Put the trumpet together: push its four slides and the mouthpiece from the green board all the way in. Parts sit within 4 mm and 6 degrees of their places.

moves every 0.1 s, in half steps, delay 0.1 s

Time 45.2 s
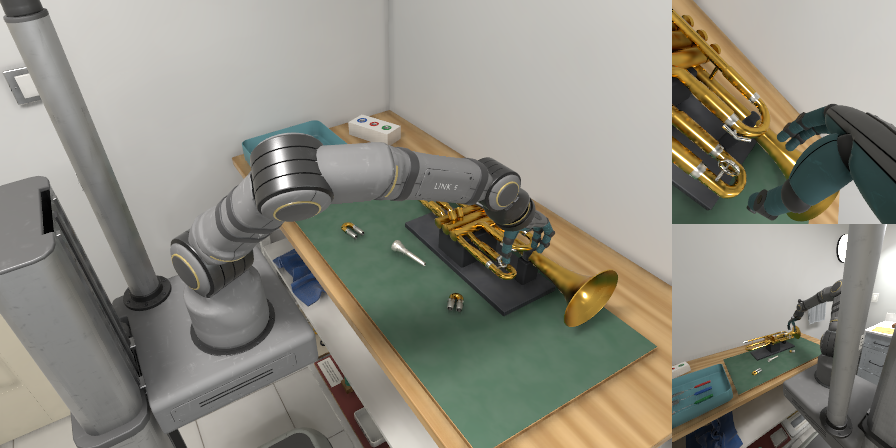C537 R570645417501600500590499543057t513505604i520574605m505574606e480573374

R387534473498546502500t500504500i500497500m500497499
R386550481500552502500t500499500i500499500m500499500e417434595
R399558489500554502500e437454598
R415560499500554500500t500498500e460472591
R437562515500554500500e489490575
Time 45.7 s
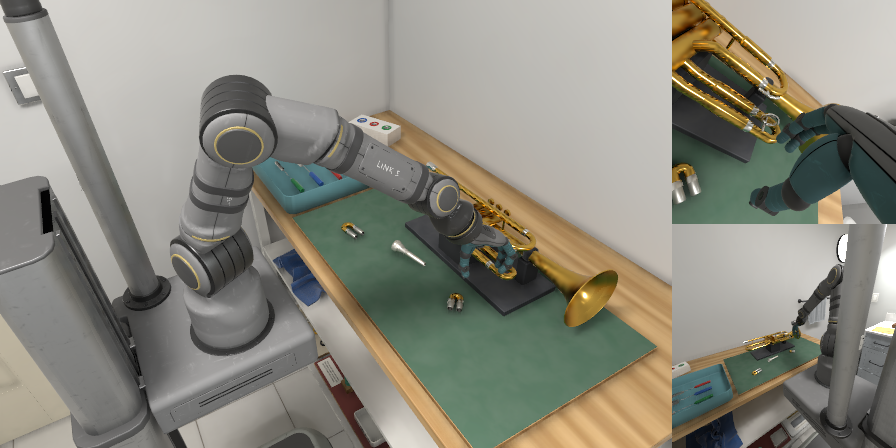C537 R549653413500600499599500512052t513507605i520572605m505572605e463559392

R460564526502554498500e517504559
R483560530500550498500
R500556528501542496500
R505546519500528498500
R504538511500516498500
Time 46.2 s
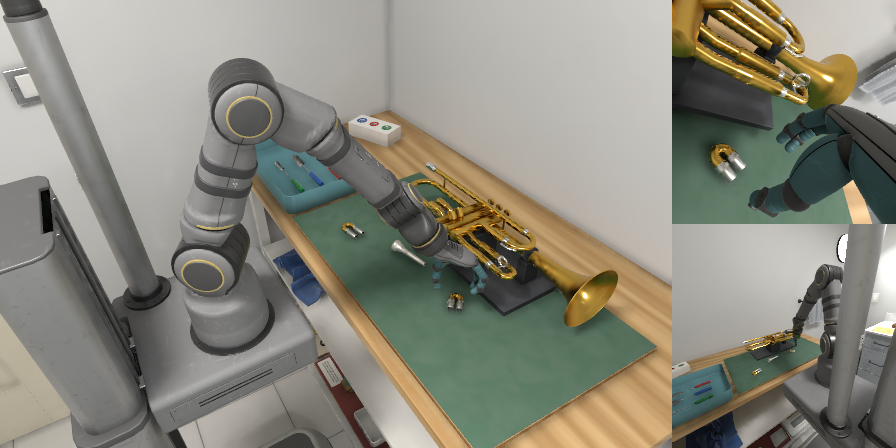C537 R543665417500600499598500480053t513506605i520572605m505572605e469561400

R501526504
hold
hold
hold
hold
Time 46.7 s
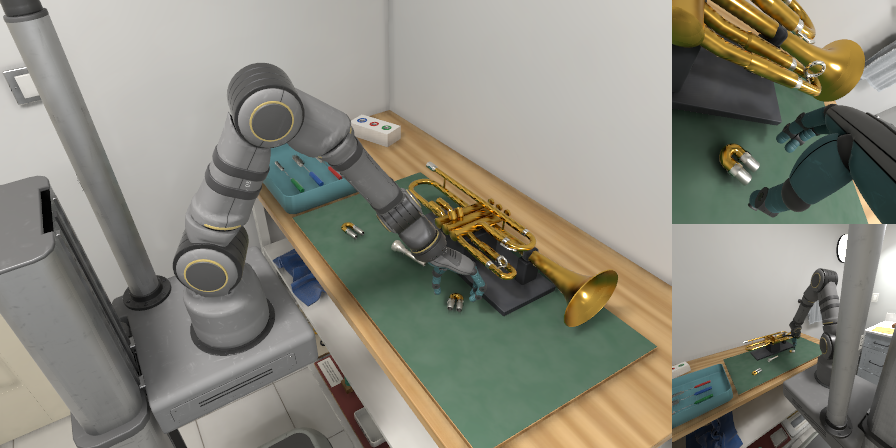C537 R543669418501600500597499475053t513506605i520572605m505572605e472562401

R505510507500502500500t500501500i500499500m500498500
R508520515500504500500t500504500i500495500m500495500
R509536522m500495500
R509546524500504500500t500504500i500495500m500495500
R507548519500504500500t500504500i500495500m500495500
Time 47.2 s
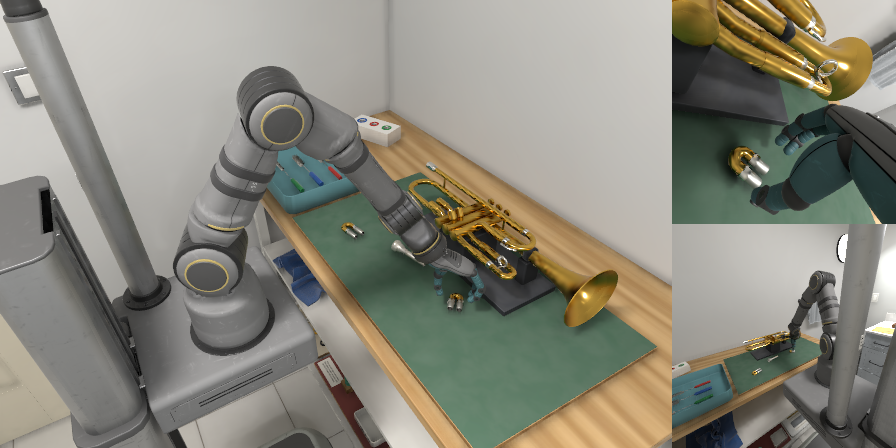C537 R544673420501600499596499474045t513510605i520568605m505567606e474564402

R506544513t500504500i500495500m500495500
R503532507t500504500i500495500m500494500
R501520504t500504500i500495500m500494500
Rt500505500i500495500m500494500
Rt500505500i500495500m500494500
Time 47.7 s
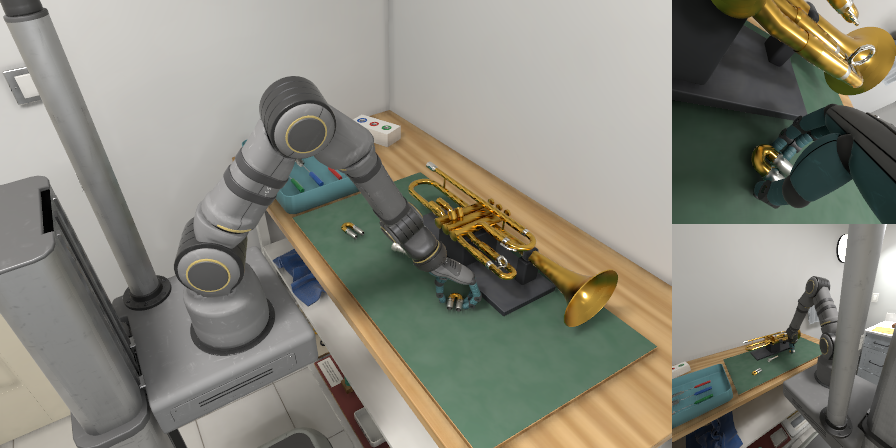C537 R545680423501600500596499472032t513515605i520560605m505559606e481569404

Rt500506500i500495500m500494500
Rt500501500i500495500m500499500
Ri500494500m500500499
Rt500507498i500498499m500496498
Rt501513498i499497499m500494498
Rt501518496i499495498m500492498
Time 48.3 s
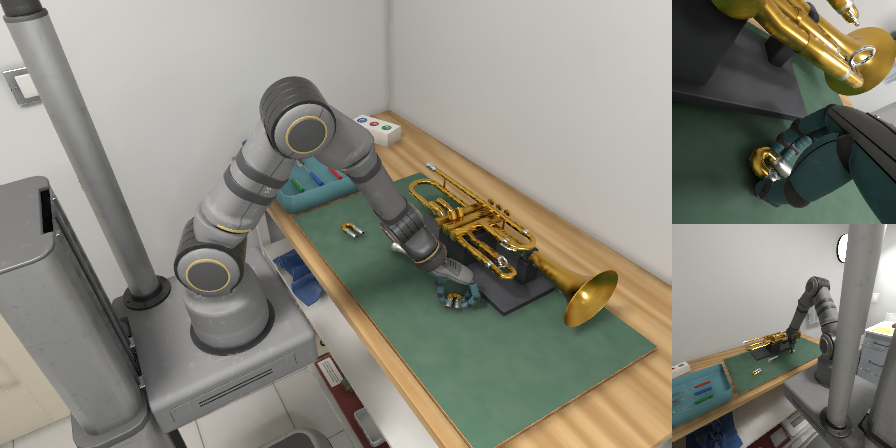C537 R545680423501600500596499472027t512515605i520555606m505556605e481569404

hold
Ri499495498
Rm500492497
R502502498
Rt503516497
